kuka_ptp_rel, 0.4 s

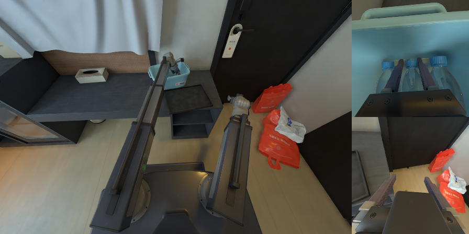R joints 27 8 2 0 -34 -7, 591 -448 106, 74 -38 -56, -39 -92 10, 80. L joints -11 233 237 25 -76 117, 945 -99 29, 16 -45 -88, -94 -33 -1, 38. Torso joints 293. Camera 34 -4 691, 58 -3 -81, -5 -100 0

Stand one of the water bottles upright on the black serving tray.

L: PTP_REL {A1 -0.11, A2 -0.9, A3 -1.0, A4 -0.42, A5 0.25, A6 1.06}
L: GRIP(0.3)
